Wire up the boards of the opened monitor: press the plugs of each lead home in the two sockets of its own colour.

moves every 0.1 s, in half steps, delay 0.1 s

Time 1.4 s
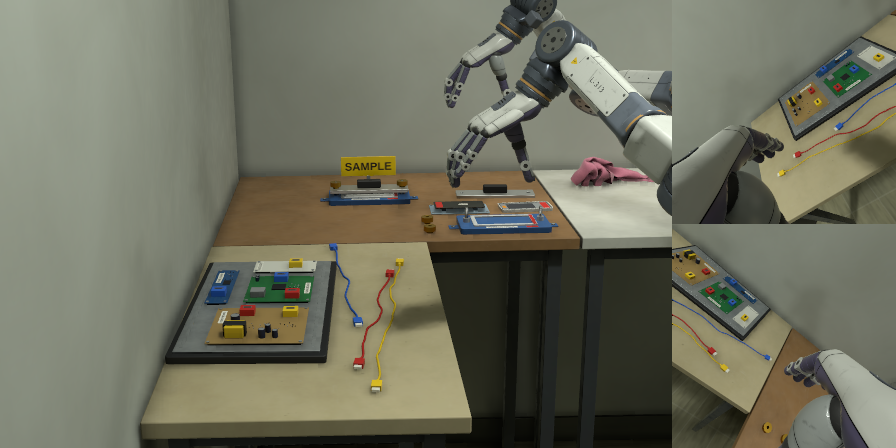C518 R571591736500600500400500499096t515488623i521606624m504606625r487607622l472604602e642594781 L559598616500600500600500501096t515512623i521394624m504394625r487393622l472396602e616583546

hold
B504500499
B514500495
B527499490
B541499484
B552500481
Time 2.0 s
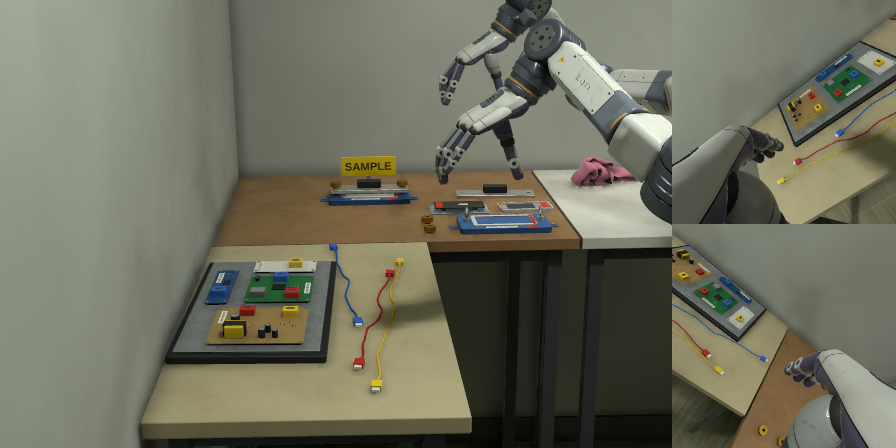C518 R567590738499600500400499501096t515488623i521606624m504606625r487607622l472604602e639594782 L553598618499600500600501499096t515512623i521394624m504394625r487393622l472396602e610583548

B561501477
B565502476
B566503475
B563503476
B558504478
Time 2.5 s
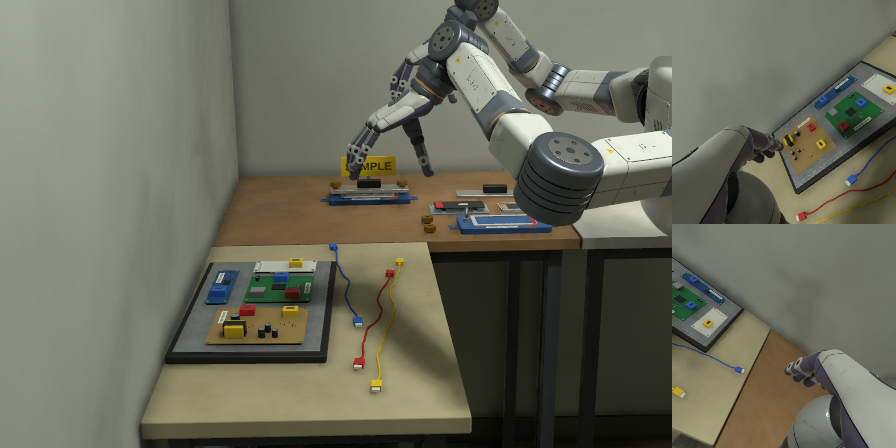C518 R541591749500600500400500509096t515488623i521606624m504606625r487607622l472604602e619594786 L517598630500600500600500491096t515512623i521394624m504394625r487393622l472396602e571583555

B548505482
B538504486
B525503491
B511502496
hold
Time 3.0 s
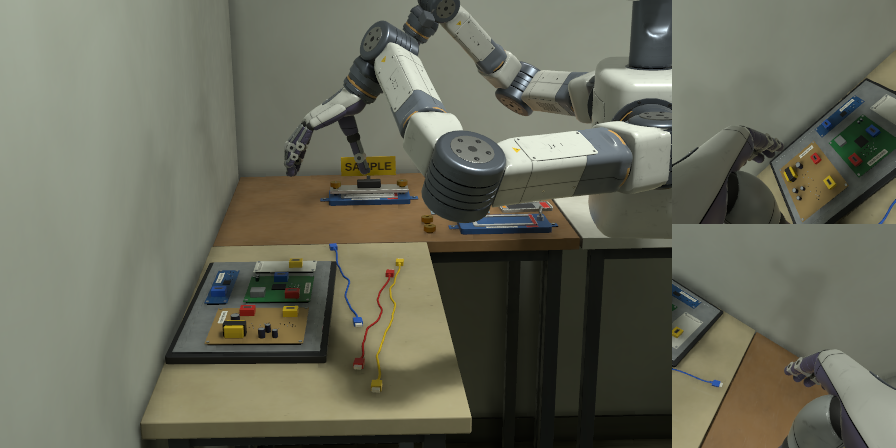C518 R525591756500600500401500514096t515488623i521606624m504606625r487607622l472604602e604594789 L495599639500600500599499486096t515512623i521394624m504394625r487393622l472396602e542583561

hold
hold
hold
hold
hold
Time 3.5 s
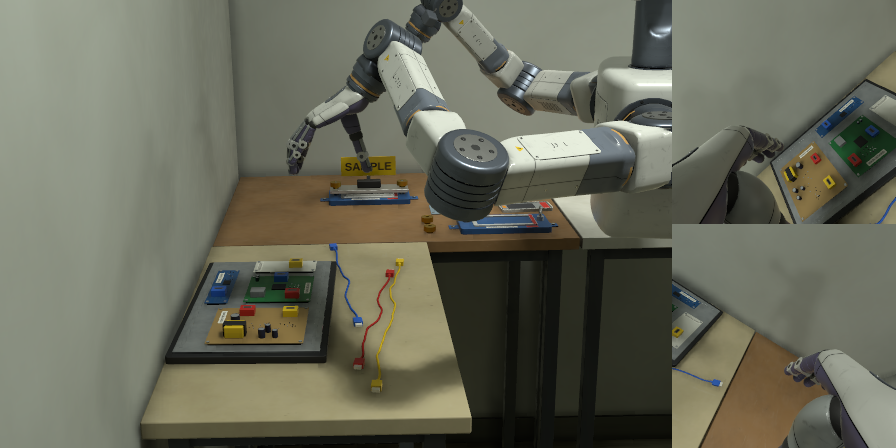C518 R526590755500600500401500514096t515488623i521606624m504606625r487607622l472604602e604594789 L496598638500600500599500486096t515512623i521394624m504394625r487393622l472396602e542583561

hold
hold
hold
Li498500500m500512501r500507501l500501501
Li496500500m500543488r500533498l502518507
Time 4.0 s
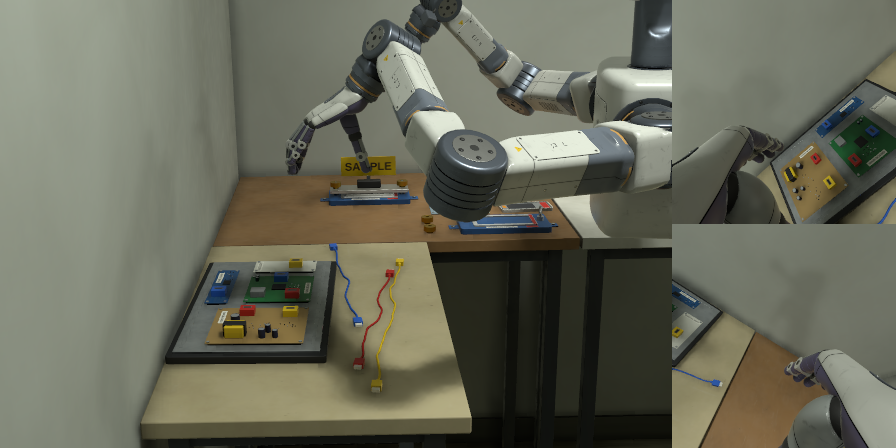C518 R526590755500600500401500514096t515488623i521606624m504606625r487607622l472604602e603594789 L496598638500600500599500486096t515512623i521394624m504394625r487393622l472396602e542583561

Li495500500m501559464r502562474l505549500
Lm502545454r502556453l507563474
Li498500500m502521464r503533451l505545454
Lm501505484r502508471l503517458
Lm501502493l500501479
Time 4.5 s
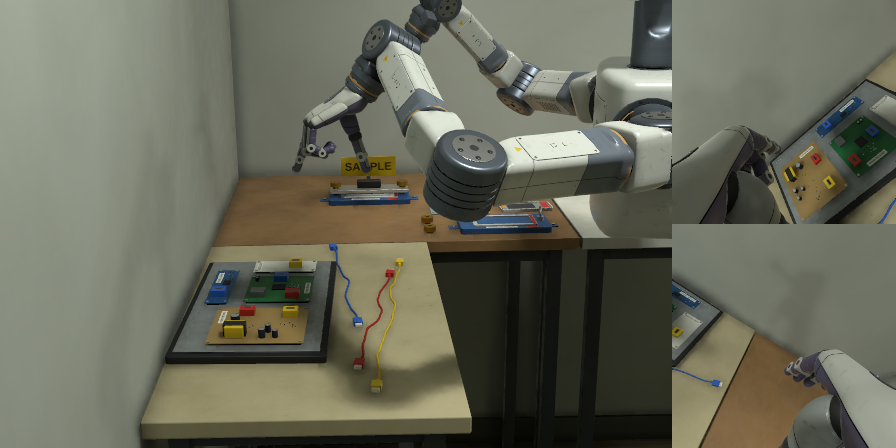C518 R526590755500600500401500514096t515488623i521606624m504606625r487607622l472604602e603594789 L496598638500600500599500486072t515512623i516396624m506455580r490460575l478462573e542583561

Lm500501495l501500496
Rm500499500 Lr500499496l501500498
Ri498500500m500488501r500494501l500499500
Ri496500500m500457488r500467498l502482507
Ri495500500m502442464r502438474l505451500
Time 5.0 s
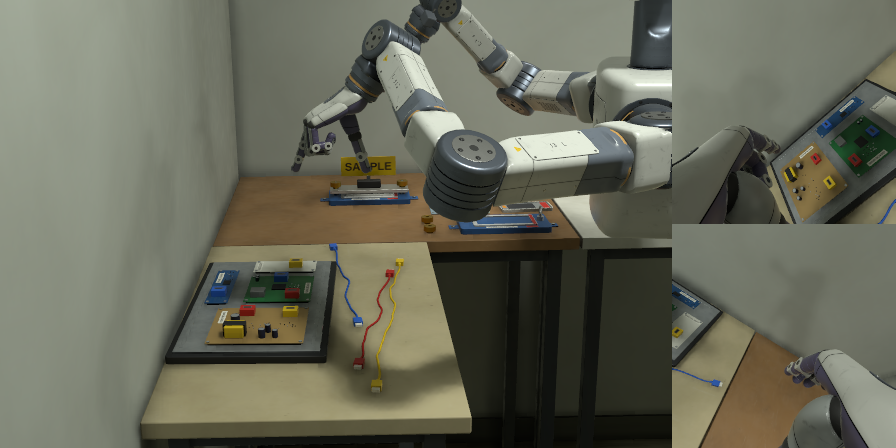C518 R526591755500600500401500514096t515488623i520606624m504599626r487603622l472603603e603594789 L496598638500600500599500486071t515512623i516395624m506457574r490460567l479461560e542583561

Rm502455454r502444453l507437475
Ri498500500m502479464r503467451l505454453
Rr502492471l503482460
Rm500498493l500499479
Rm500499496l501500496
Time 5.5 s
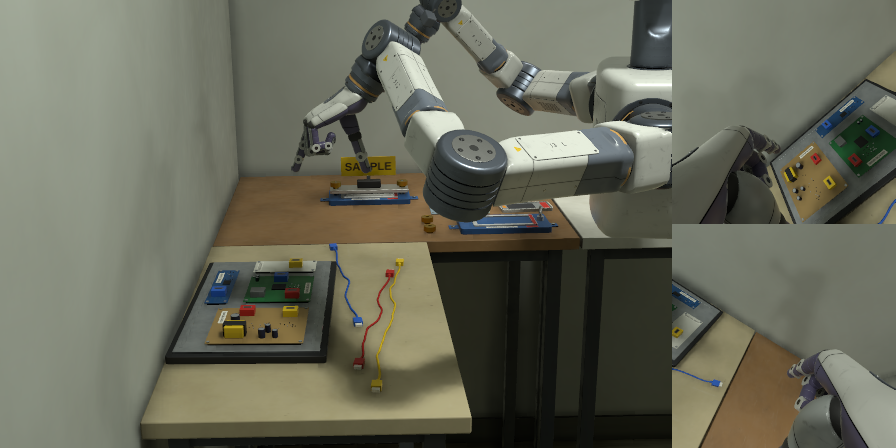C518 R526591755500600500401500514072t515488623i516605624m506544578r490539571l478538564e603594789 L496598638500600500599500486071t515512623i516395624m506457574r490460567l479461560e542583561

Rr500501496l501501496
R498502496496500500500
R493508489492502499500r500500498l500500499
R488514479484502499500r500500499l500500499
R482518470476504498500e492510495
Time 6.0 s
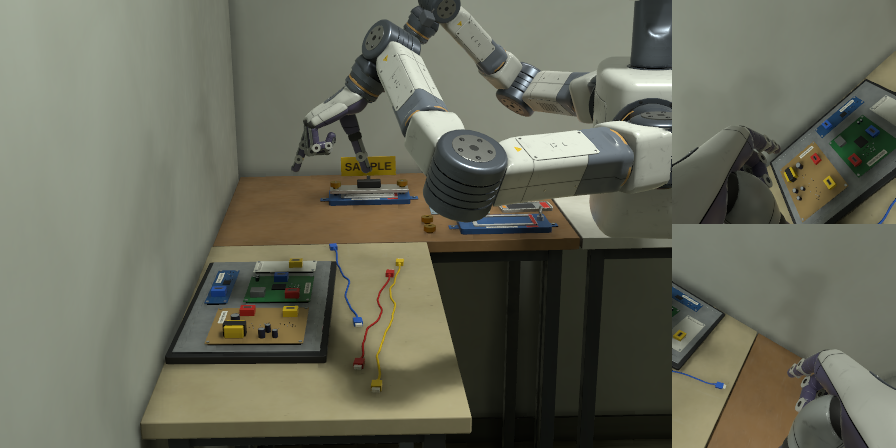C518 R525591754500600496401501515072t515488623i516605624m506543575r490540567l479539560e603594789 L496598638500600500599500486071t515512623i516395624m506457574r490460567l479461560e542583561

R477522462468506497500l500501500e492508495
R474526452462508495500e492514495
R473528442454510492500e491520493
R471528435447512490500e489522491
R470530427439516485500e491524491
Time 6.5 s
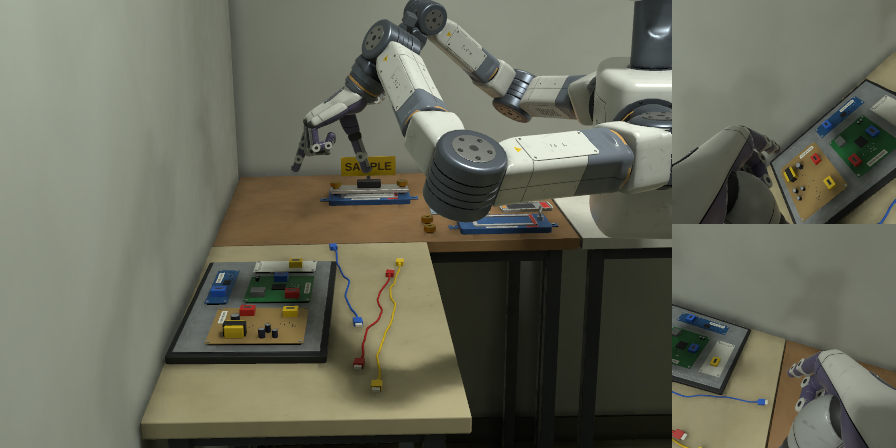C518 R519597741503593464403511520072t515488623i516605624m506543575r490540566l479539560e601598788 L496598638500600500599500486071t515512623i516395624m506457574r490460567l479461560e542583561

R470528423434520478500e487526489
R471524417428524470500e485526487
R471520415425526464500e485524487
R473516415421528455500e489520489
R475512416418530443500e483518487
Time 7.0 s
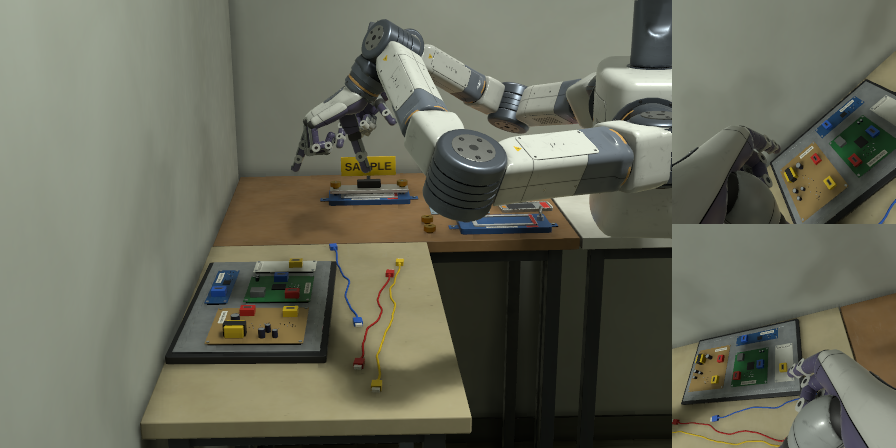C518 R512602720508559420412542522072t515488623i516605624m506543575r490540566l479539560e597604784 L496598638500600500599500486071t515512623i516395624m506457574r490460567l479461560e542583561

R472510423419532433500e483514487
R466512429418536423500e483512487
R459516442419538415500e485508489
R452522454419540407500e483512487
R443534465420544397500e481512484
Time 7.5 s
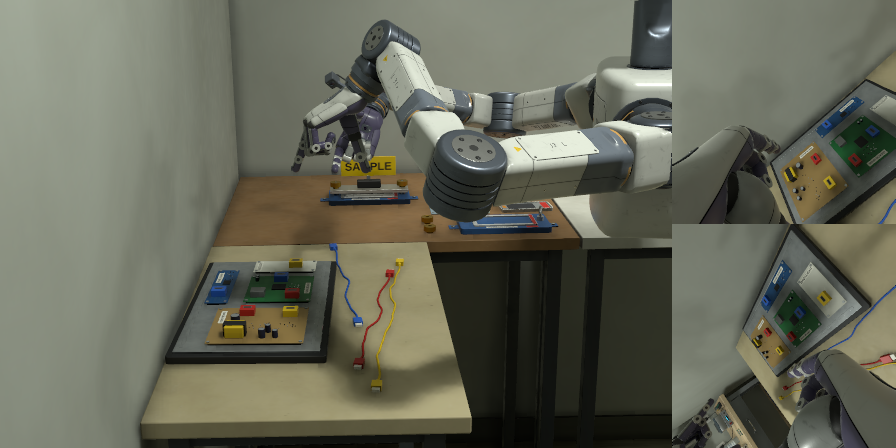C518 R503602700492487401458590491072t515488623i516605624m506543575r490540566l479539560e592607781 L496598638500600500599500486071t515512623i516395624m506457574r490460567l479461560e542583561

R436546477421546391500e481510484
R431556488421548387500e479506484
R426552500421550389500e479498486
R423534510420554395500e477486488
R426504518427558412500e478470494
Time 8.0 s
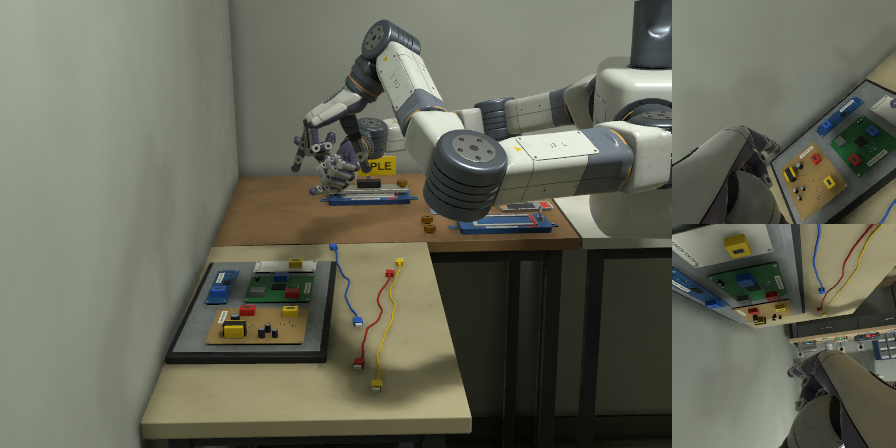C518 R484613697427465441525567430072t515488623i516605624m506543575r490540566l479539560e587609777 L496598638500600500599500486071t515512623i516395624m506457574r490460567l479461560e542583561

R436480523436558426500e480458498
R450470526443554439500e480452498
R461472529448554446500
R473484534452554446500
R485498539452554446500
